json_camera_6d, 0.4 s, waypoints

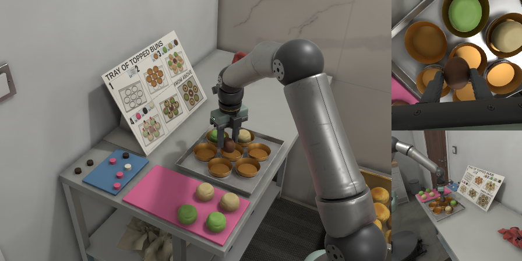R 102 33 1286, 0 81 59, 86 -30 41, 43. Base. Camera 863, 0 -81 -59
{"arm": {"position": [0.102, 0.033, 1.286], "rotation": [-0.506, -0.509, 0.696, 0.863, -0.298, 0.409], "gripper": 0.043}, "base": [0.000, 0.000, 0.000]}

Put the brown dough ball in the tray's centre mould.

{"arm": {"position": [0.120, 0.035, 1.305], "rotation": [-0.506, -0.510, 0.696, 0.863, -0.300, 0.407], "gripper": 0.041}, "base": [0.000, 0.000, 0.000]}
